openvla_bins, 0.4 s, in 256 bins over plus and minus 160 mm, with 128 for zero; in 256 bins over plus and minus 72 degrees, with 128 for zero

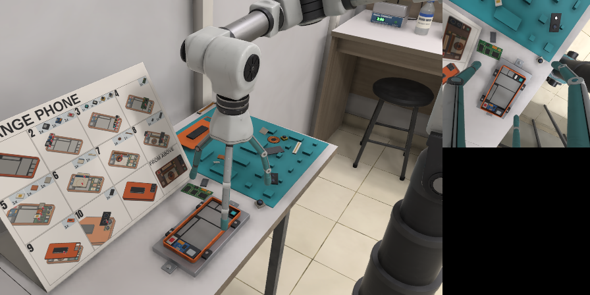R 15 95 836, -3 83 56, 81 34 -47, 175, tips 0 -96 200, 83 48 200, -83 48 200. Base. Camera 626, 3 -83 -56

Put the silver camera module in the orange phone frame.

134 128 132 130 124 124 209 128 142 128 116 121 128 140 122 128 128 128 128
